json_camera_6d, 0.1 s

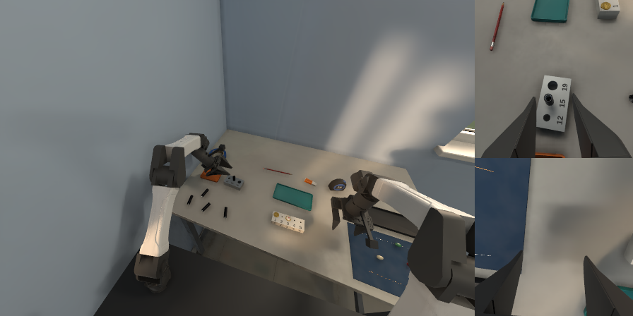R 419 284 618, 2 71 70, -95 -20 22, 75. L -41 62 806, 68 63 39, -20 66 -72, 45. Camera 712, 0 -73 -69
{"right": {"position": [0.419, 0.284, 0.618], "rotation": [-0.297, 0.676, -0.675, -0.955, -0.198, 0.222], "gripper": 0.075}, "left": {"position": [-0.041, 0.062, 0.806], "rotation": [0.706, -0.409, -0.579, -0.204, 0.665, -0.719], "gripper": 0.045}}

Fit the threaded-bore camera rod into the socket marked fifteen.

{"right": {"position": [0.419, 0.284, 0.618], "rotation": [-0.297, 0.676, -0.675, -0.955, -0.198, 0.222], "gripper": 0.075}, "left": {"position": [-0.045, 0.061, 0.793], "rotation": [0.706, -0.414, -0.575, -0.208, 0.655, -0.727], "gripper": 0.045}}
